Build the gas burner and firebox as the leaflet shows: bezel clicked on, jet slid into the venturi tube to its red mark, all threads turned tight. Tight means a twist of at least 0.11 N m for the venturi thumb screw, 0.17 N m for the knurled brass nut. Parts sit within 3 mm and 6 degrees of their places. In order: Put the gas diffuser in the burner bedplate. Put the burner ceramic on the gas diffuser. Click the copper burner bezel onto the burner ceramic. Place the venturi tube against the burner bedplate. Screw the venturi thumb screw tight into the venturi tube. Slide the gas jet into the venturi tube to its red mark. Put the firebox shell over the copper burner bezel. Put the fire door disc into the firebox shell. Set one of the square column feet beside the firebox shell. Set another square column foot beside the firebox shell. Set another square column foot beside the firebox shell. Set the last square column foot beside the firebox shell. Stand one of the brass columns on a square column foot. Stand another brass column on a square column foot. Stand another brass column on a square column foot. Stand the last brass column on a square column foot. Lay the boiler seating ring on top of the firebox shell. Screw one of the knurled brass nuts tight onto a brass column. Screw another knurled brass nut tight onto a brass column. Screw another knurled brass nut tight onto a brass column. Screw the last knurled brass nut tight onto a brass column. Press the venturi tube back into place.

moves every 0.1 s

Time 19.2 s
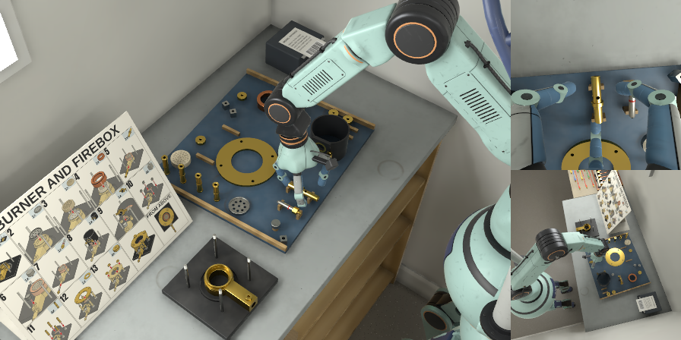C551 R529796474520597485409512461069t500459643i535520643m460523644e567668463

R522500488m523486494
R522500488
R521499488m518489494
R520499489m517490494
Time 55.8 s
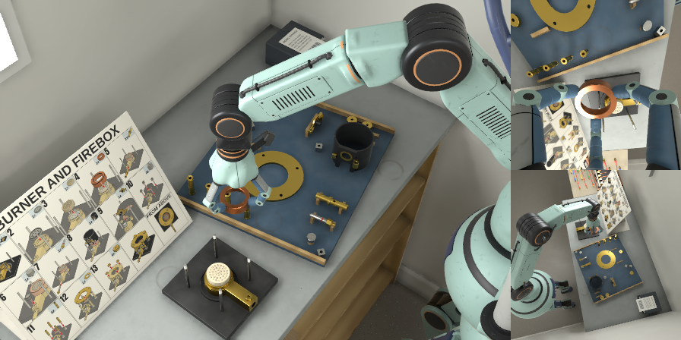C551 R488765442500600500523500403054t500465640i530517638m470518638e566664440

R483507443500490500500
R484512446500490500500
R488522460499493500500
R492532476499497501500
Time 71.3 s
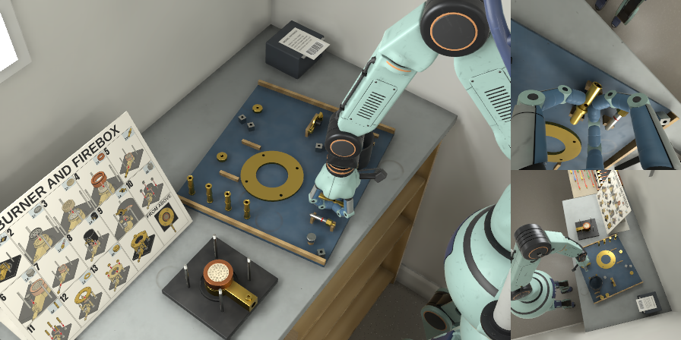C551 R543799463500600500453500412008t500475631i505500631m494500631e577657454

Rt500501500i499500495m503501495
Rt500497502i513509500m488509500
Rt500495503i522514502m479514502
Rt500495503m480512503
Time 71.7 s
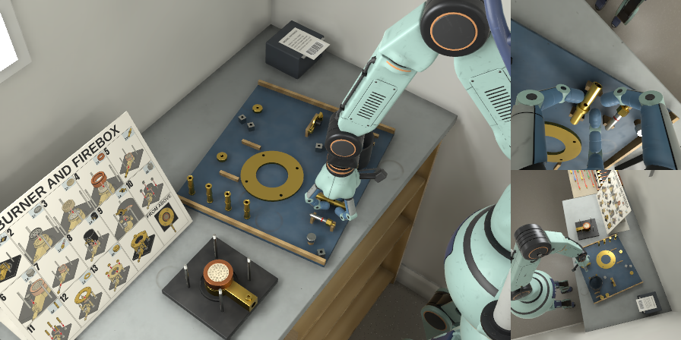C551 R543799464500600500453500412025t500473633i515507631m485507631e577657454

Rt500497501
Rm496503500
Rt500500499i501501500
hold
hold
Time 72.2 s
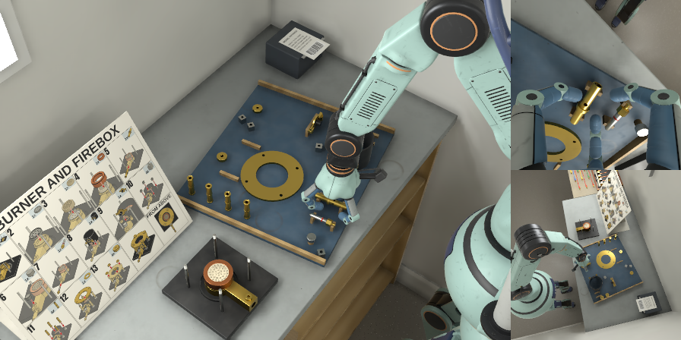C551 R543799464500600500453500412045t500470633i527515633m474515632e577657454

R501493501
R501486501i499500500m501500500
R501480501
R500478501
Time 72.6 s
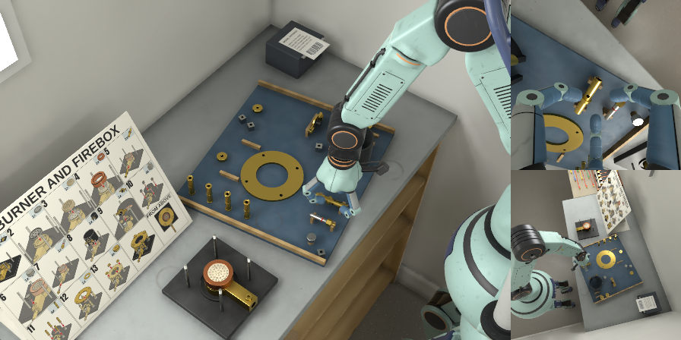C551 R544792464500600500453500412044t500470633i526515632m474515632e581654453

R500482500
R500488500
hold
R500499500
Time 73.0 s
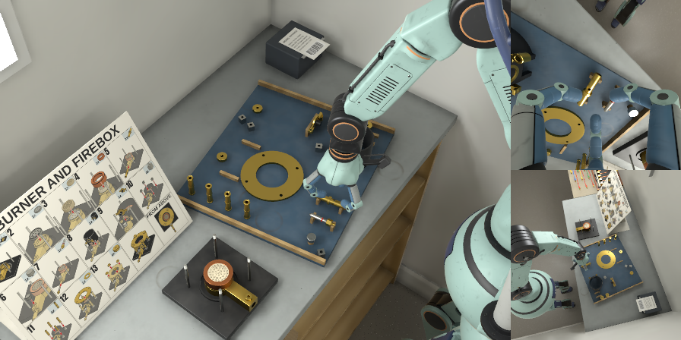C551 R544788464500600500453500412044t500470633i526515632m474515632e586651451

hold
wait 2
R499507500
R499515500
R499521500
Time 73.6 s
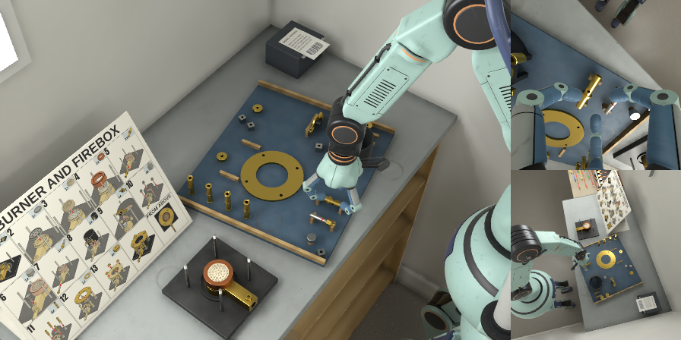C551 R543791464500600500453500412044t500470633i526515632m474515632e583652452

R500523500
R500518500
R500511500
R500505500
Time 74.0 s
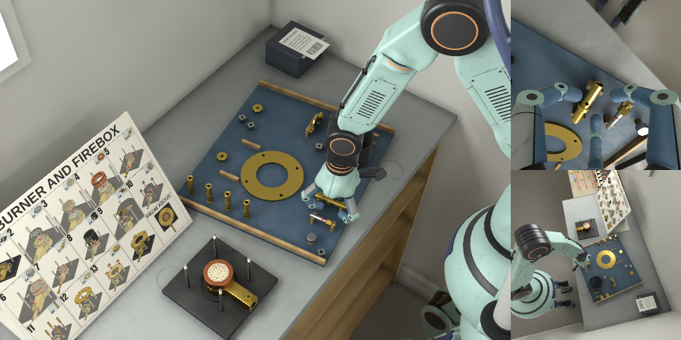C551 R543799464500600500453500412044t500470633i526515632m474515632e577657455

hold
hold
Rt500506499i496498500m504498500
hold
Rt500505500i496498500m504498500
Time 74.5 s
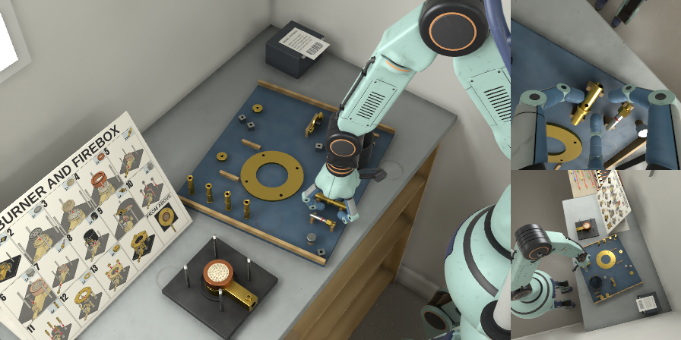C551 R543799464500600500453500412039t500473633i524514632m476514632e576657455

Rt500503500i496498500m504498500
Rt500498500i496498500m504498500
Ri496498500m504498500
Ri496498500m504498500
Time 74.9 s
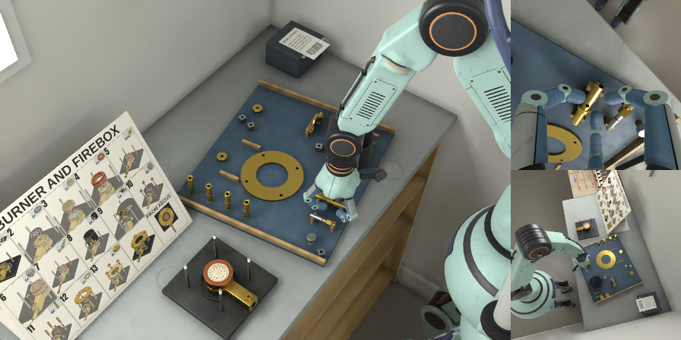C551 R543799464500600500453500412030t500474632i519511632m481511632e576657455

Ri496497500m504498500
Ri496497500m504497500
Ri496497500m504497500
Ri496498500m504497500
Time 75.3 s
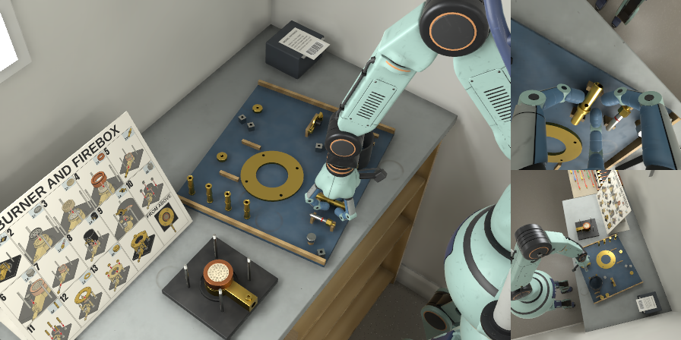C551 R543799464500600500453500412024t500474632i514508633m486508632e576657455

Ri495498500m504498500
Ri495497500m504498500
Ri496497500m504498500
Ri496497500m504498500
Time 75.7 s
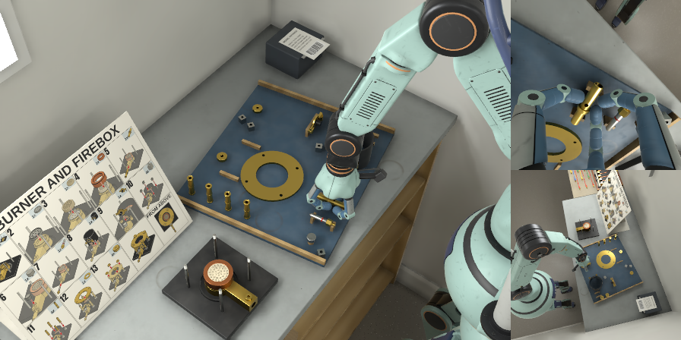C551 R543799464500600500453500412016t500474632i509506633m490506633e576657455

Ri496497500m504497500
Rt500493502i496497500m504497500
Rt500495501i498498498m502499498
Rt500500499i494496495m506497495
